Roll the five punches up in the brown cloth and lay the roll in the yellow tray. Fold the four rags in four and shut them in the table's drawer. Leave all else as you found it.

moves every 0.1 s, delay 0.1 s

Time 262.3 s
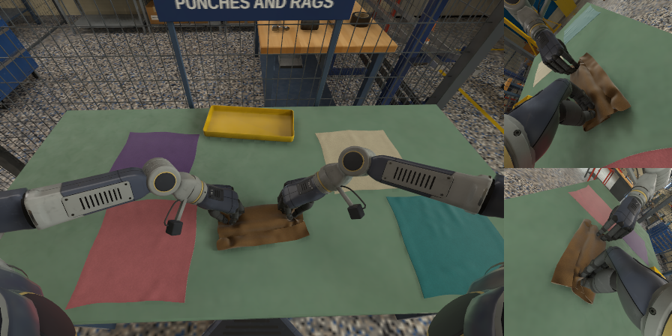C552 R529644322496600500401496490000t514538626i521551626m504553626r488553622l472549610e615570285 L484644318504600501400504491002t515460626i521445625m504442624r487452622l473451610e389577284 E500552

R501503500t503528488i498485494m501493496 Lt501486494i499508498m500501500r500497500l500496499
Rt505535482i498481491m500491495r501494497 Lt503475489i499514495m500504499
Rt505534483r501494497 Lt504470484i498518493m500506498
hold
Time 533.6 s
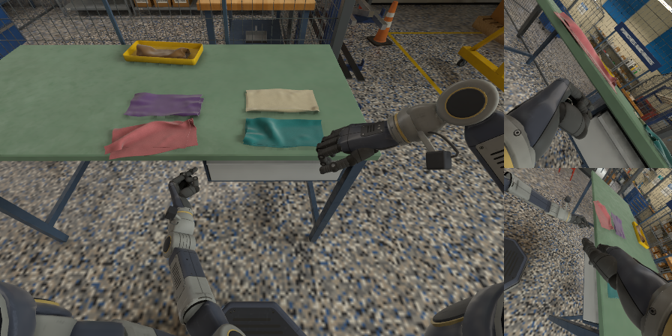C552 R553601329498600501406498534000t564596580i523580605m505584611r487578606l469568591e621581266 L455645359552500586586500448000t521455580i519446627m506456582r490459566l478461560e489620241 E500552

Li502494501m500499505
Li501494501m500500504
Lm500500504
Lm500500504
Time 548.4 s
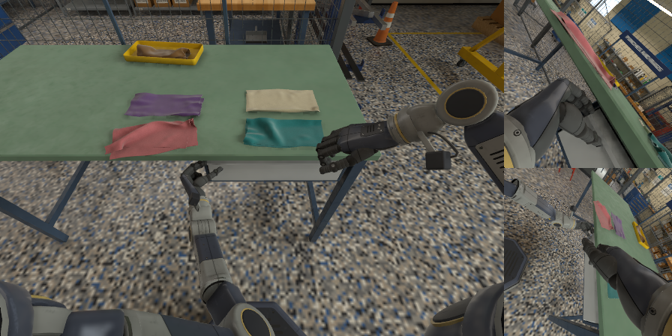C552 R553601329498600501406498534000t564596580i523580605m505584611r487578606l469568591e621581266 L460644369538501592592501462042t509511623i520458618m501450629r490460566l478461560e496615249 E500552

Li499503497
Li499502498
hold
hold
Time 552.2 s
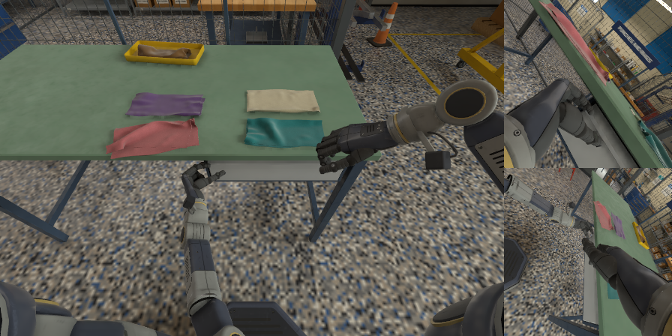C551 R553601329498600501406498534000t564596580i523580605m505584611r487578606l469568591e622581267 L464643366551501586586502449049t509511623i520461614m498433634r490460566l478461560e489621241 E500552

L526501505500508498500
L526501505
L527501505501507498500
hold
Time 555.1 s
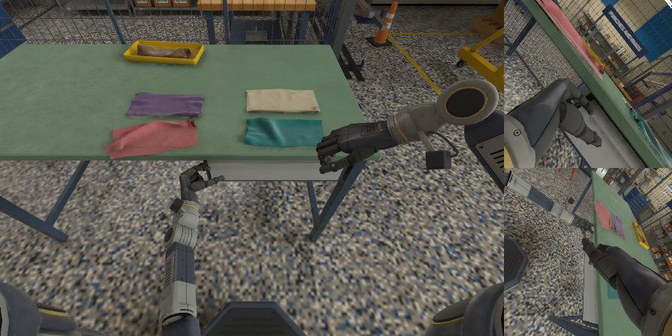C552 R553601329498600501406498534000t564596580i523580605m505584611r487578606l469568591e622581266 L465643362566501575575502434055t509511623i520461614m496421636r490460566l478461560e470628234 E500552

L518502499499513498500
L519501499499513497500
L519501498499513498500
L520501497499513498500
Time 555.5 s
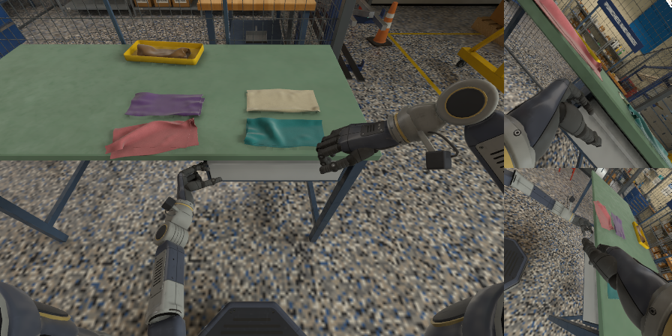C552 R553601329498600501406498534000t564596580i523580605m505584611r487578606l469568591e622581266 L464643362573501568568502427055t509511623i520461614m496421636r490460566l478461560e463630235 E500552

L520502497499512498500
L520502497499512498500
hold
hold
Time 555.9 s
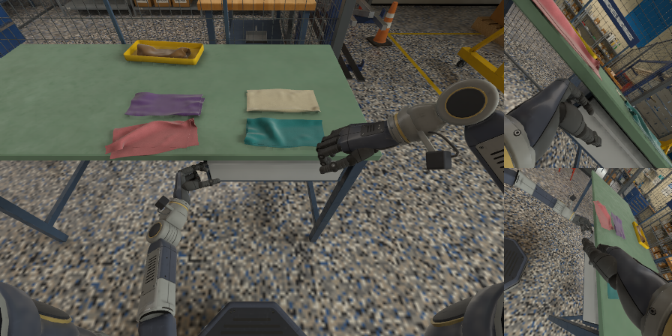C552 R553601329498600501406498534000t564596580i523580605m505584611r487578606l469568591e622581266 L464643361578502562562502422056t509511623i520461614m496420636r490460566l478461560e459631236 E500552

hold
L521502497499509497500
L520502496499511497500
L520501495499512498500
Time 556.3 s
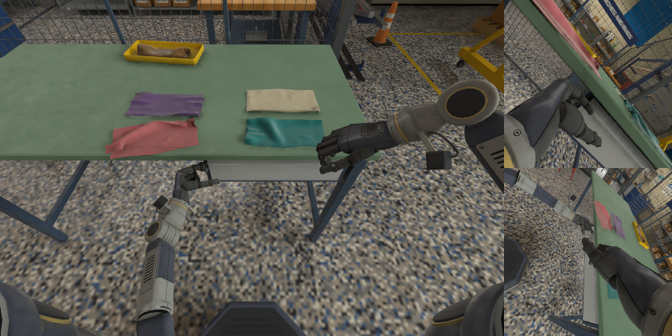C552 R553601329498600501406498534000t564596580i523580605m505584611r487578606l469568591e622581266 L464643361580501561560502420056t509511623i520461614m496419636r490460566l478461560e458631236 E500552

L520501494499513498500
L519501493499514498500
L519501493499514498500
L519501493499513498500
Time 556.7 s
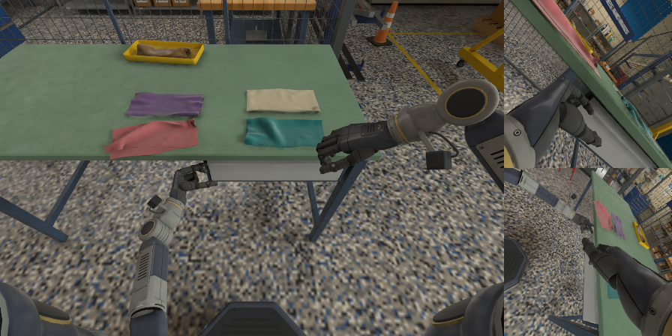C552 R553601329498600501406498534000t564596580i523580605m505584611r487578606l469568591e622581265 L463643360585501553553502415057t509511623i520461614m495417636r490460566l478461560e454632237 E500552

L519501493499513499500
L519499494499513499500
L500498498499507499500
L497500498
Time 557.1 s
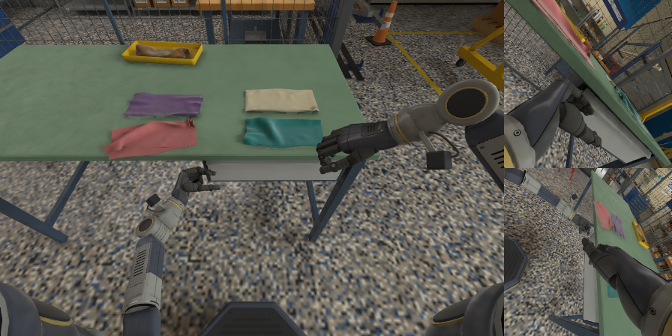C552 R553601329498600501406498534000t564596580i523580605m505584611r487578606l469568591e620581266 L467643358591501541541501409039t509511623i520461614m502453629r490460566l478461560e447632239 E500552

hold
hold
hold
Li500495504m500493501
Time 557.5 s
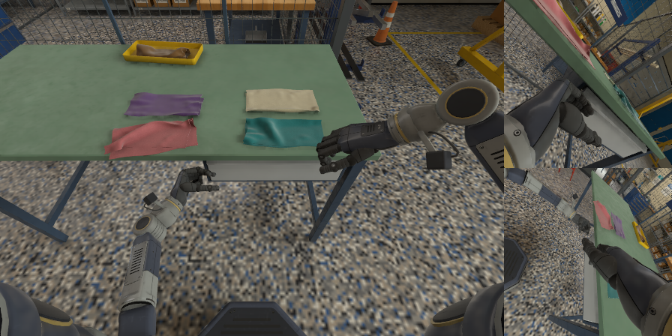C552 R553601329498600501406498534000t564596580i523580605m505584611r487578606l469568591e621581266 L467643357592500539539500408039t509511623i520461614m502453628r490460566l478461560e447632239 E500552

Li500489506
Li500489506m501493501
Li501488505m501493500
Li501488505m502493500
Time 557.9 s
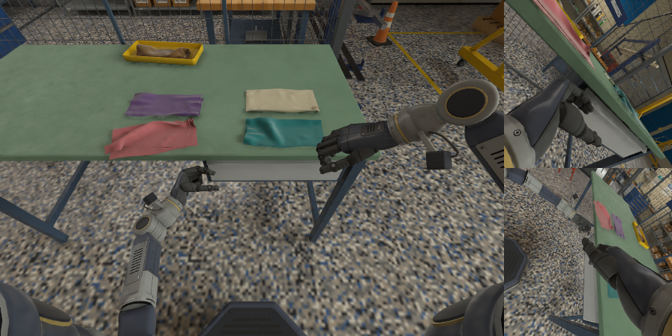C552 R553601329498600501406498534000t564596580i523580605m505584611r487578606l469568591e621581266 L467643357592500539539500408048t509511623i520450620m503446629r490460566l478461560e447632239 E500552

Li501490504m501493500
Lm501494500
Lm500494499
Li500499500
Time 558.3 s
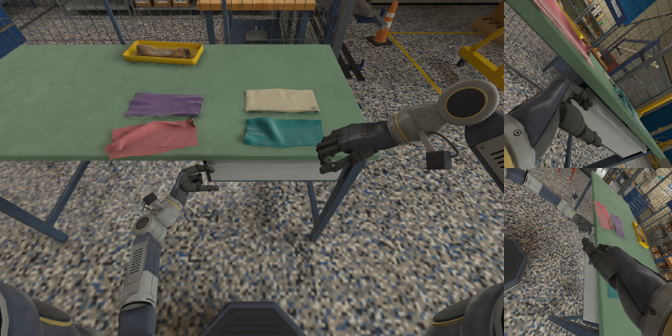C552 R553601329498600501406498534000t564596580i523580605m505584611r487578606l469568591e621581266 L467643357592501539539500408058t509511623i521439625m504437629r490460566l478461560e447632239 E500552

Lm500499498
Lm500502498
Lm500503498
hold
L498499499500498500500m500501499
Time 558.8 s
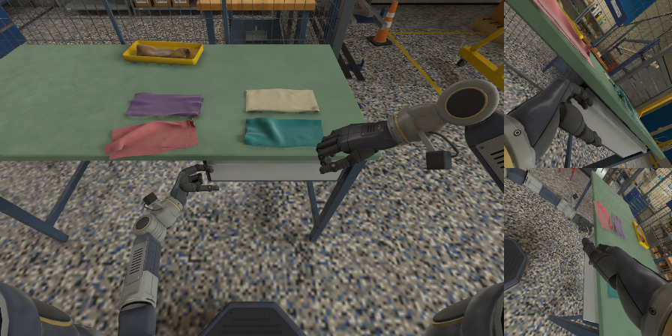C552 R553601329498600501406498534000t564596580i523580605m505584611r487578606l469568591e621581266 L467643357592500539539500408058t509511623i521438625m504438626r490460566l478461560e447632239 E500552

L496500499500496500500
L495500499500494500500
L494500499500492500500
L494500500500490500500
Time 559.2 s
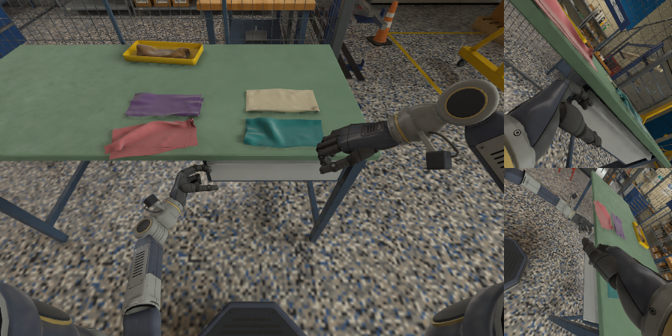C552 R553601329498600501406498534000t564596580i523580605m505584611r487578606l469568591e621581266 L465643358588501547547500412058t509511623i521438625m504438625r490460566l478461560e453632237 E500552

L494501500501490500500
L494501499501490500500
L493500500500489500500
L494500501500489500500
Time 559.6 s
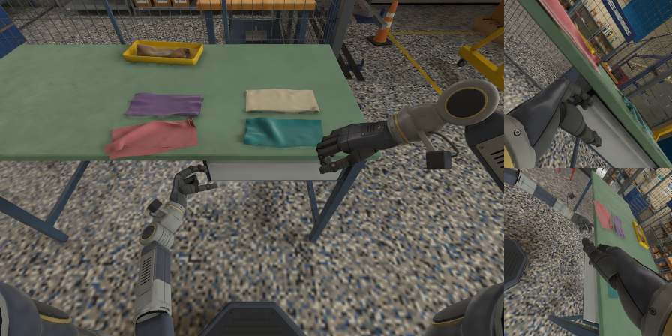C552 R553601329498600501406498534000t564596580i523580605m505584611r487578606l469568591e621581266 L462644358580501560560501420058t509511623i521438625m504438625r490460566l478461560e461630235 E500552

L496500501500490499500
L497500501500490499500
L498500501500489500500
L499499501500489500500
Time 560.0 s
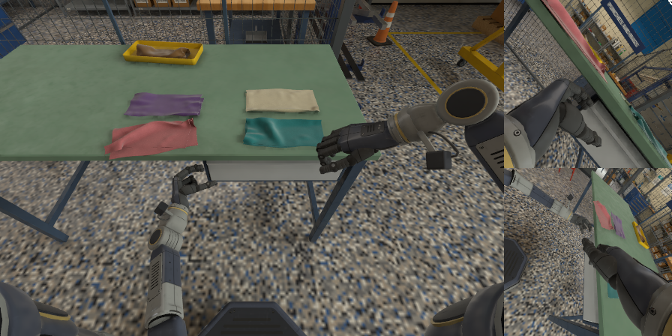C552 R553601329498600501406498534000t564596580i523580605m505584611r487578606l469568591e621581266 L460644360569500572572500431058t509511623i521438625m504438625r490460566l478461560e469628234 E500552

L499499501500490500500
L500500502500490500500
L500500502500489500500
L500499502501489500500
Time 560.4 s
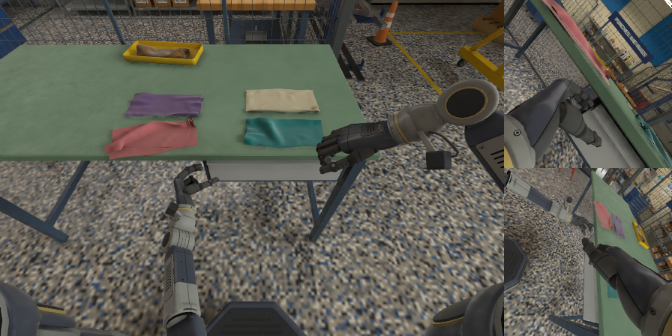C552 R553601329498600501406498534000t564596580i523580605m505584611r487578606l469568591e621581266 L460644362555501584584500445058t509511623i521438625m504438625r490460566l478461560e480624236 E500552

L500499502501490500500
L500500502500491500500
L499500502500491499500
L499499501500492499500
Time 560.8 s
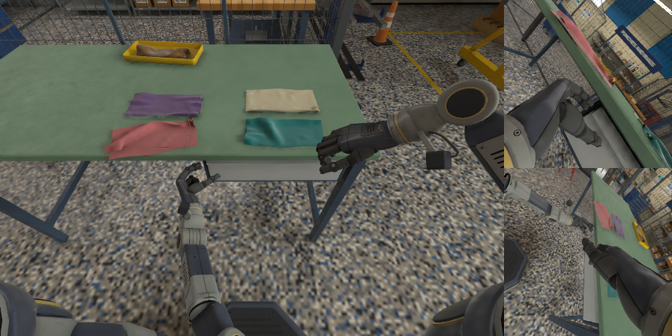C552 R553601329498600501406498534000t564596580i523580605m505584611r487578606l469568591e621581266 L459644363543500590590500457058t509511623i521438625m504438625r490460566l478461560e492618242 E500552

L500499501500495500500
L499500500500497500500
hold
hold
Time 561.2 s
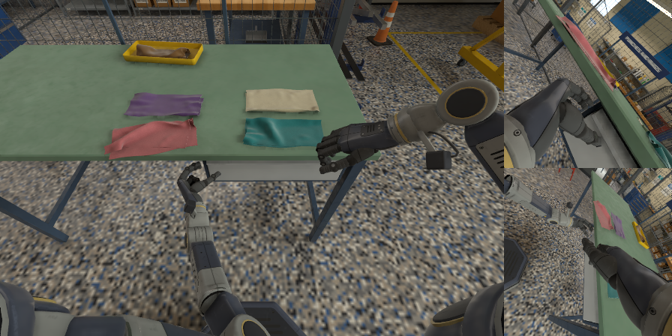C552 R553601329498600501406498534000t564596580i523580605m505584611r487578606l469568591e621581266 L459644363539500592592500461058t509511623i521438625m504438625r490460566l478461560e496615245 E500552

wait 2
L501499500
L502499501
L503499502
L503500503
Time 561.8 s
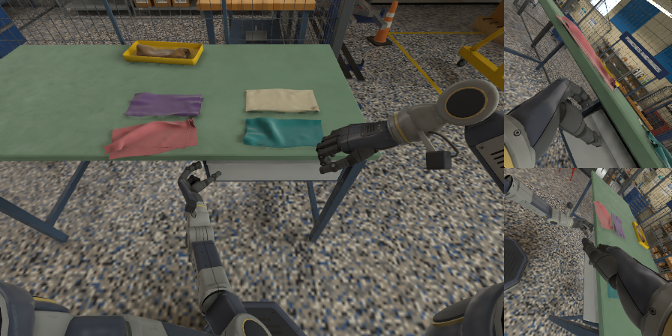C552 R553601329498600501406498534000t564596580i523580605m505584611r487578606l469568591e621581266 L460644364539500592592500461058t509511623i521438625m504438625r490460566l478461560e497614245 E500552

L504500503
L504499502
L503499503
L503499503
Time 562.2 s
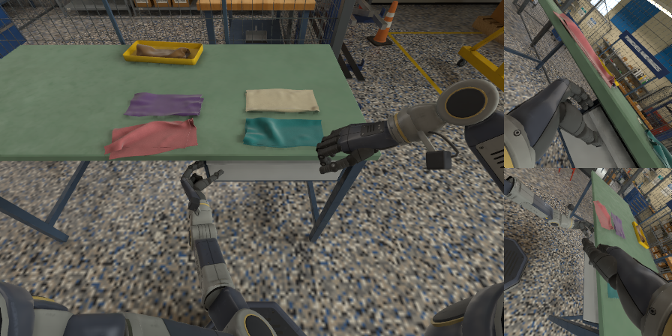C552 R553601329498600501406498534000t564596580i523580605m505584611r487578606l469568591e621581266 L462644366539500592592500461058t509511623i521438625m504438625r490460566l478461560e497613247 E500552

L502500504
L501500504
L501500503
L501499502
